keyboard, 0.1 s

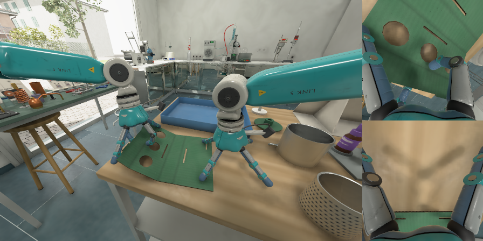R 143 288 250, 16 99 -3, -82 11 -56, 126, tips 0 -105 99, 104 0 100, 0 105 100, -105 0 99. L -124 260 297, 16 97 -17, 90 -22 -38, 36, tips 0 25 111, 101 0 103, 0 -24 111, -99 0 106. Base. Head 13 30. Camera 289, 0 50 87, 100 0 0

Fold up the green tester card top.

L> d1 r2 k3 q1 j2 ring 1 0 1
